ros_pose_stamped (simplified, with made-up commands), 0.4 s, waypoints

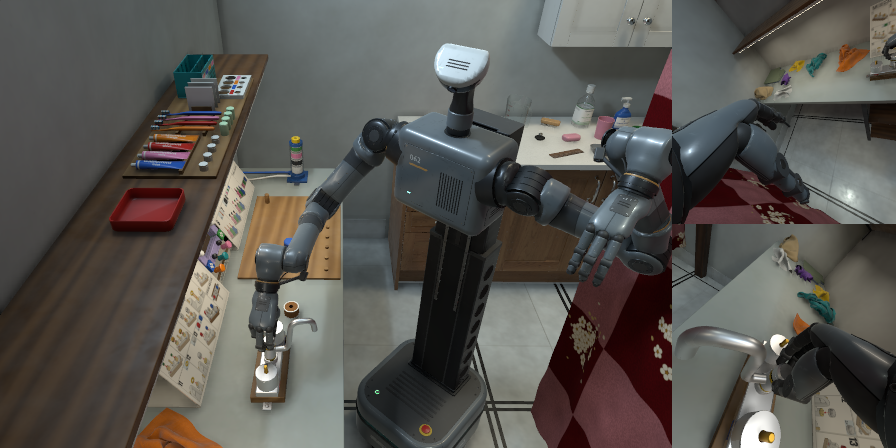R 613 -139 126, 0 0 -100, 85 53 0, 23, tips 16 27 124, 25 65 125, 6 68 125, -13 41 59. L 266 441 545, 0 0 -100, -100 0 0, 96, tips 17 13 122, 29 -106 123, 6 -107 125, -18 -107 121. Base. Camera 1125 593 1158, -58 -56 -60, -69 72 0
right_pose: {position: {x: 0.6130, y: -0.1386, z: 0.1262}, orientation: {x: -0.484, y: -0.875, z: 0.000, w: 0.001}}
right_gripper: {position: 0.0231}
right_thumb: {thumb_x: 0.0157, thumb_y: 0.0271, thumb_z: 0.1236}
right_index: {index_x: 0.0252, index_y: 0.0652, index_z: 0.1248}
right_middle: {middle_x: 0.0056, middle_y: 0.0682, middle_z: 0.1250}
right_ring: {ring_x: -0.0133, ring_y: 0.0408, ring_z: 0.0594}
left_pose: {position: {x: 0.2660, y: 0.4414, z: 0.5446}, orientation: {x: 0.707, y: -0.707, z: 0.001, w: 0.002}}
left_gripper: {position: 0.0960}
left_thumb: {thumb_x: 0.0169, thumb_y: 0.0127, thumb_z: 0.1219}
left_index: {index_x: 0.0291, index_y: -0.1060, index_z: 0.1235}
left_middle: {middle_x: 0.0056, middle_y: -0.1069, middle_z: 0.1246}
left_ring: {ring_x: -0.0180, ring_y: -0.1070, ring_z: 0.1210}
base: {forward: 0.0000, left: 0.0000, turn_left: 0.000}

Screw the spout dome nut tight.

right_pose: {position: {x: 0.6157, y: -0.1379, z: 0.1281}, orientation: {x: -0.745, y: -0.667, z: -0.004, w: -0.001}}
right_gripper: {position: 0.0085}
right_thumb: {thumb_x: 0.0180, thumb_y: 0.0466, thumb_z: 0.1177}
right_index: {index_x: 0.0242, index_y: 0.0555, index_z: 0.1219}
right_middle: {middle_x: 0.0056, middle_y: 0.0578, middle_z: 0.1217}
right_ring: {ring_x: -0.0134, ring_y: 0.0423, ring_z: 0.0563}
left_pose: {position: {x: 0.2659, y: 0.4413, z: 0.5447}, orientation: {x: 0.707, y: -0.707, z: 0.001, w: 0.001}}
base: {forward: 0.0000, left: 0.0000, turn_left: -0.001}
